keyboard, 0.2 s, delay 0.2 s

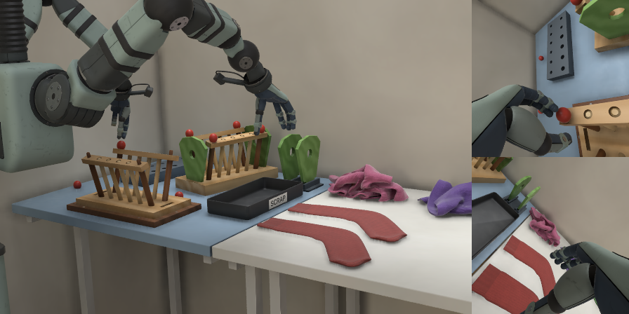R 73 279 1591, 0 100 -1, 72 1 70, 81, tips 13 -10 103, 18 89 104, 3 90 105, -11 90 102. L -340 334 1908, -16 97 -21, 8 -20 -98, 34, tips 13 -16 105, 20 -62 105, 6 -65 107, -8 -34 55. Base. Camera 531, -1 21 98, 100 4 0

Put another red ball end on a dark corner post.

L> r3 w3 x1
